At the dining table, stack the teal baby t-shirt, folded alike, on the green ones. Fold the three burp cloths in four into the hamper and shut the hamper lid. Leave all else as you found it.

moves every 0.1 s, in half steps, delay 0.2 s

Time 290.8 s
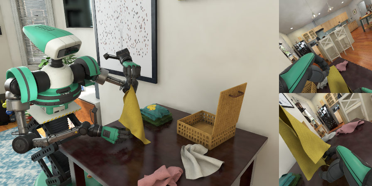C518 R483638506578529556558500419043t515518625i524576625m506576626r490541566l478539560e349647502 L489573507506587451459547578000t516455622i524447624m506445625r490457556l478459551e485607605

hold
hold
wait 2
Rt500505500i500497500m500497500
Rt500507500i500495500m500494500
Rt500507500i500495500
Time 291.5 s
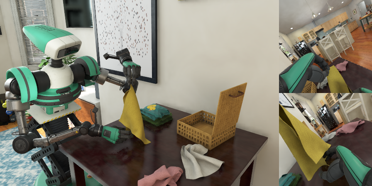C518 R483638506578529556558500419043t515518625i524576625m506576626r490541566l478539560e350647501 L489573507506587451459547578000t516455622i524447624m506445625r490457556l478459551e485607605

Rt500506500i500495500m500494500
Rt500505500i500495500m500494500
Rt500505500i500495500m500494500
Rt500505500i500495500m500494500
Rt500505500i500495500m500494500
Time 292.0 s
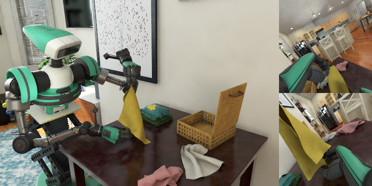C518 R483638506578529556558500419026t515527625i524569625m506568626r490541566l478539560e350647502 L489573507506587451459547578000t516455622i523447624m506445625r490457556l478459551e485607605

Rt500505500i500495500m500494500
Rt500505500i500494500m500494500
Rt500506500i500494500m500494500
Rt500506500i500494500m500494500
Rt500506500i500494500m500494500
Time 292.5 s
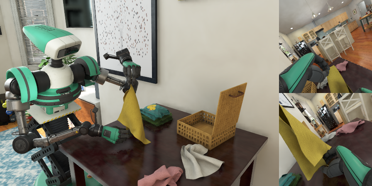C518 R483638506578529556558500419010t515534625i524560626m506558626r490541566l478539560e350647502 L489573507506587451459547578000t516455622i524447624m506445625r490457556l478459551e485607605

Rt500506500i500494500m500494500
Rt500507499i499493499m500493499
Ri499492498
Rt501511497i498494498m499494497
Rt501518494i497492497m498490495r500500497l501501498
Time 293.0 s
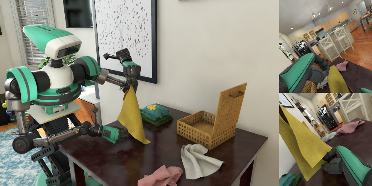C518 R483638506578529556558500419000t515539626i525553626m507552627r490541566l478539560e350647502 L489573507506587451459547578000t516455622i523447624m506445625r490457556l478459551e485607605

Rt502524491i497490496m498488493
Rr500500497l501501497
Rr500500497
Rl500500498
Rr500500497l500500498
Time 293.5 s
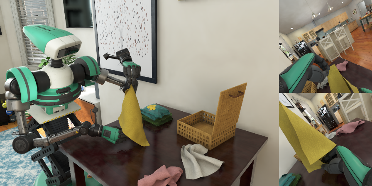C518 R483638506578529556558500419000t514540626i525550626m506551627r490541563l479540557e350647502 L489573507506587451459547578000t516455622i523447624m506445625r490457556l478459551e485607605

Rl500500498
Rr500501497l500501498
Rl500501498
Rr500501498l500501498
Rr500501498l500501498
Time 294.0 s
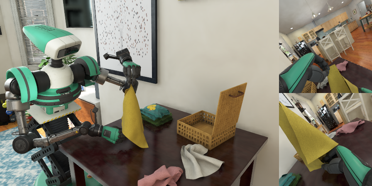C518 R483638506578529556558500419000t514540626i525550626m507551627r490541559l478540554e350647502 L489573507506587451459547578000t516455622i523447624m506445625r490457556l478459551e485607605

hold
Rr500501499
hold
R493498495498500502500 L505506505500500502500
R482492487495498503500 L516510515501498504500
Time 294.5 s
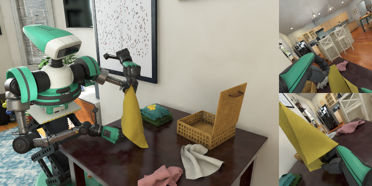C518 R483638506578529556558500419000t514540626i525550626m507551627r490542556l478542551e350647502 L489573507506587451459547578000t516455622i523447624m506445625r490457556l478459551e485607605

R473484479491496504500 L524516523501496508500
R466478474489494506500 L532522528500496510500
R461470469489492506500 L535528533500496512500
R459464466486492508500e474468428 L535530533499494514500
R463458469484492509500 L531532530501494516500
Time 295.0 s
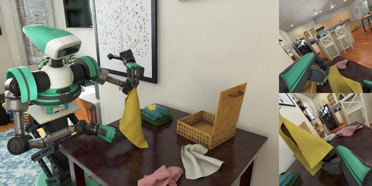C518 R478634502575535556560498420000t514540625i525550626m507551627r490543556l478542551e346645495 L494576511502588452455544578000t516455622i523447624m506445625r490457556l478459551e484609610

R469456470484492509500 L526534525501496516500
R474452473482492509500 L522536522499496518500
R480448476478494508500 L519540518496496522500
R482442476476494508500 L518542515496498524500
R484438477476494508500 L516544515496500524500
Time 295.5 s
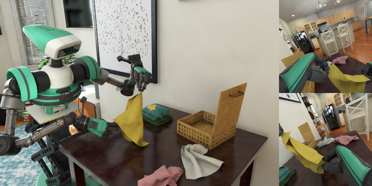C518 R469625494568547555566492425000t514540625i525550626m507551627r490543556l478542551e341636478 L501583518492587451446538575000t516455622i523447624m506445625r490457556l478459551e479614619

R487436479477494506500 L514544513496500524500
R491434480477494506500 L512544512496498524500
R495432485476494508500 L508544510496498524500
R498434489476496508500 L505542505496498524500
R503436494476498508500e547448466 L502540500494498521500
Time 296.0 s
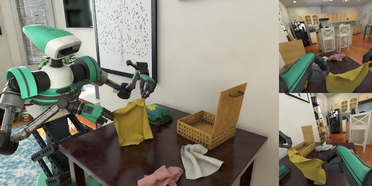C518 R464606487561565546571480433000t513540625i525550626m507551627r490543556l478542551e346626466 L505595522473580447437527573000t516455622i523447624m506445625r490457556l478459551e473621622

R506436499475498506500 L498536498495498519500
R508436503473500503500 L491536492495498517500
R511438506473500503500 L486534487495496517500
R515436507473500503500 L479532482495496517500
R517436509473502503500 L476532477493498517500
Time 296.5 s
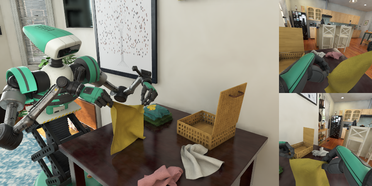C518 R465589485556577530574469440000t513540625i525550625m507551627r490543556l478542551e358613458 L504605522458570442431517571000t516455622i523447624m506445625r490457556l478459551e467627623

R518440513475502504500 L474530475493498517500
R518446515477500504500 L474526475495498515500
R516456513481500503500 L476522477496498511500
R514466511486500501500 L479516482496498509500
R509480508492500501500 L486510489
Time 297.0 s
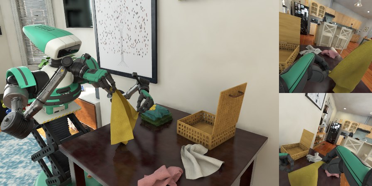C518 R470572487553584510576459449000t513540625i525550625m507550627r490543556l478542551e373598456 L498612515449560438427509568000t516455622i523447624m506445625r490457556l478459551e461633621

L495506495500500502500
hold
hold
hold
hold
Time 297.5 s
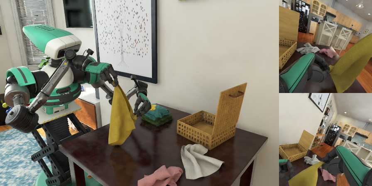C518 R472567488552585504576456452000t513540625i525550625m507550627r490543556l478542551e378593457 L494614513447556436426507567000t516455622i523447624m506445625r490457556l478459551e459635620

hold
L502500502t500493497i499503499m500504497r500500501
L501500504t499507501i500493501m500495500r500501502l500501501
L503500507t499521502i501485501m500484501r500501505l501502506
Lt499527503i502481501m500481501r500502505l500502505
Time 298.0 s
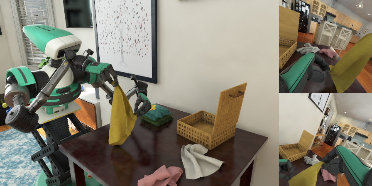C518 R472567488552585504576456452000t513540625i525550625m507550627r490543556l478542551e378594457 L495614513447556436426507567000t516455622i523447624m506445625r490457556l478459551e459635620

L503500505i500485501l500501503
L503500505i499492500r500500502l500500502
L505500505r500500502
L503500505r500500502l501500502
L503500505r500500502
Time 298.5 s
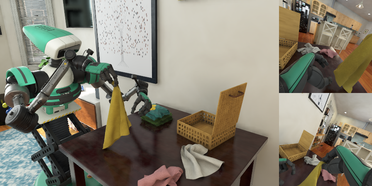C518 R472567488552585504576456452000t513540625i525550625m507550627r490543556l478542551e378594457 L495614514447556436426507567040t515481625i524426626m506425625r490459562l478461556e460634620

L503500505r500500502l500500502
L503500505
L501500504r500501501l500500501
Lr500501501
L500502502
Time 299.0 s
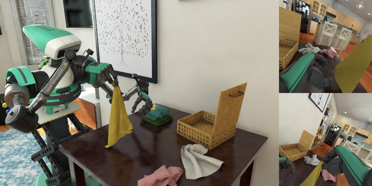C518 R472567488552585504576456452000t513540625i525550625m507550627r490543556l478542551e378594457 L497613515447556436426507567042t515482625i524425625m506425625r490459565l478461559e460634621

hold
hold
L500502500
hold
hold
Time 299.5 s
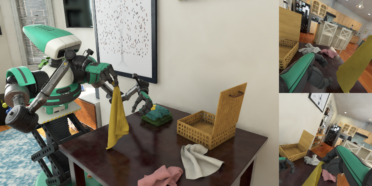C518 R472567488552585504576456452000t513540625i525550625m507550627r490543556l478542551e378594457 L497613516447556436426507567042t515482625i524425625m506425625r490460566l478461560e460634621

hold
hold
hold
hold
hold
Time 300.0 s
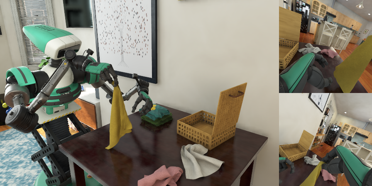C518 R472567488552585504576456452000t513540625i525550625m507550627r490543556l478542551e378594457 L497613516447556436426507567042t515482625i524425625m506425625r490460566l478461560e460634621

hold
hold
hold
hold
hold
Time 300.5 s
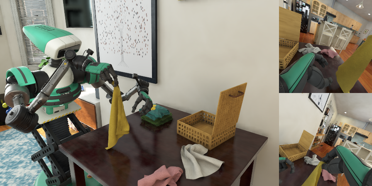C518 R472567488552585504576456452000t513540625i525550625m507550627r490543556l478542551e378594457 L497613516447556436426507567042t515482625i524425625m506425625r490460566l478461560e460634621

hold
hold
hold
hold
hold
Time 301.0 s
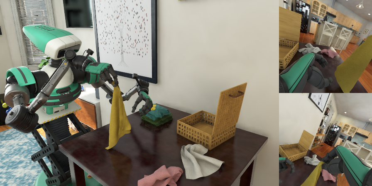C518 R472567488552585504576456452000t513540625i525550625m507550627r490543556l478542551e378594457 L497613516447556436426507567042t515482625i524425625m506425625r490460566l478461560e460634621

hold
hold
hold
hold
hold
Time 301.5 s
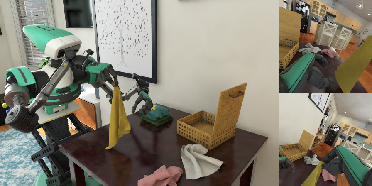C518 R472567488552585504576456452000t513540625i525550625m507550627r490543556l478542551e378594457 L497613516447556436426507567042t515482625i524425625m506425625r490460566l478461560e460634621

hold
hold
hold
hold
hold
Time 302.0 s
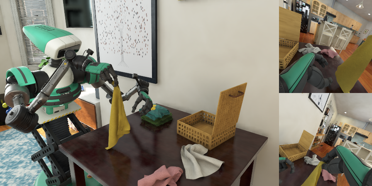C518 R472567488552585504576456452000t513540625i525550625m507550627r490543556l478542551e378594457 L497613516447556436426507567042t515482625i524425625m506425625r490460566l478461560e460634621

hold
hold
hold
hold
R500498500495498503500
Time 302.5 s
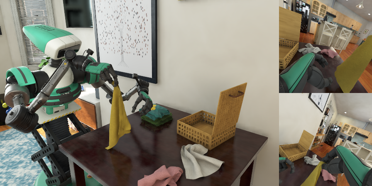C518 R472567488552585504576456452000t513540625i525550625m507550627r490543556l478542551e378594457 L497613516447556436426507567042t515482625i524425625m506425625r490460566l478461560e460634621

R502492502491494506500 L502502502
R503488505486488510500 L504502503
R503484505484486511500 L503502505
R503482505481486513500 L503502505
R503482507479484515500e512454500 L503502505
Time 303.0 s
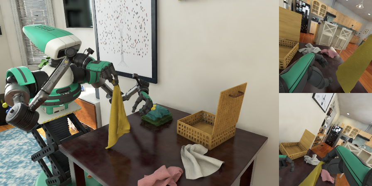C518 R472565489548588501580457458000t513540625i525550625m507550627r490543556l478542551e379591457 L497613516447556436426507567042t515482625i524425625m506425625r490460566l478461560e460634621

R503482507479482515500 L505502505
R501482506479482515500 L503502505
R501486506479482515500 L503502505
R503488507479482515500 L503500505
R503490507479482515500 L504502503
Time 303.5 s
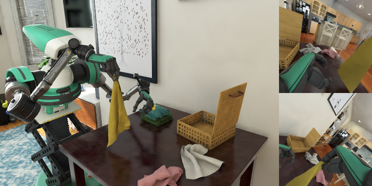C518 R473561490538592492589461477000t513540625i525550625m507551627r490543556l478542551e382580458 L498613517447556436426507567042t515482625i524425625m506425625r490460566l478461560e460633622

R501492506479482515500 L504502503
R501494508479482513500 L503502505
R501498508480480511500 L503502505
R499498506481478505500 L504502503
R497500506482476501500 L504502503
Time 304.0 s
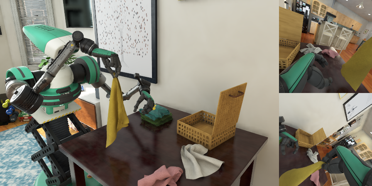C518 R473558491527594479596472500000t513540625i525550625m507551627r490543556l478542551e386573460 L499613518447556436426507567042t515482625i524425625m506425625r490460566l478461560e460633622

R497500506482474499500 L504502503
R497502506484474499500 L504502503
R497502506484474499500 L504500503
R497502508482474499500 L504502503
R497500508482474499500 L504502503
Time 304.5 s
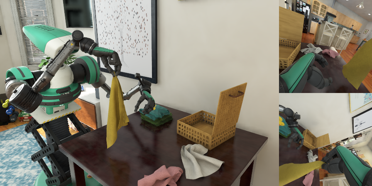C518 R473557492531590468594477526000t513540625i525550625m507551627r490543556l478542551e385572459 L500613519447556436426507567042t515482625i524425625m506425625r490460566l478461560e460633622

R495502505484472499500 L504502503
R495502505484472499500 L504502503
R495502505484474499500 L504502503
R497502508482474499500 L504502503
R497504508482474499500 L504502503
